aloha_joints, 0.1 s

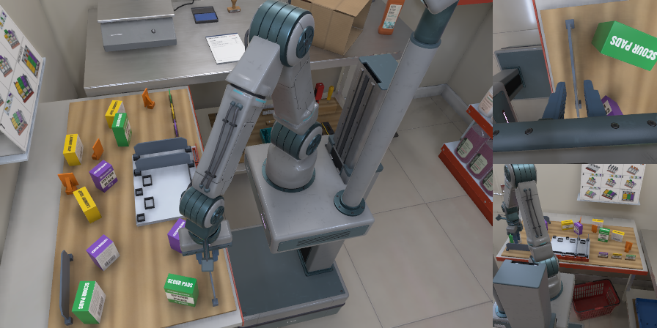R joints -35 15 6 126 -2 38 -48, 350 251 105, -1 0 -100, 100 1 -1, 24. Torso joints 533. Base. Camera 379 640 918, -18 -62 -77, -97 23 4
[-0.611, 0.269, 0.108, 2.205, -0.034, 0.670, -0.835, 0.22, 0.533, 0.000, 0.000, 0.000]

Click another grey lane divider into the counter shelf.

[-0.625, 0.332, 0.097, 2.239, -0.067, 0.572, -0.813, 0.22, 0.533, 0.000, 0.000, 0.000]
